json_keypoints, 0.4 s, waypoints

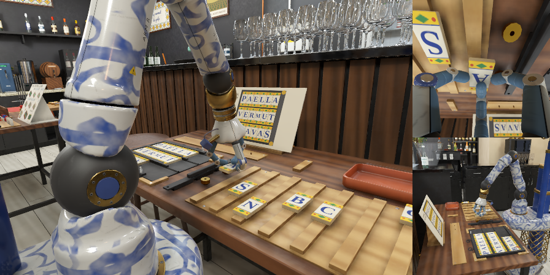R 467 84 30, 24 2 -97, 45 88 13, 22, tips 0 -30 132, 21 14 132, 0 0 128. Base. Camera -63 -344 291, 68 69 -25, 70 -71 -4
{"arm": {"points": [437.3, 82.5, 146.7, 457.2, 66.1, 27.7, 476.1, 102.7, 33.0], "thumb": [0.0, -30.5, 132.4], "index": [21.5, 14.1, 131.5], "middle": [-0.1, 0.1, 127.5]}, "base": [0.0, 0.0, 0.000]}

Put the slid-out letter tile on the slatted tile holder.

{"arm": {"points": [475.0, 13.2, 137.8, 498.5, 3.3, 19.8, 510.3, 27.1, 23.2], "thumb": [0.0, -25.9, 130.3], "index": [18.1, 7.8, 128.5], "middle": [-0.2, 0.4, 127.8]}, "base": [-0.1, -0.1, 0.000]}
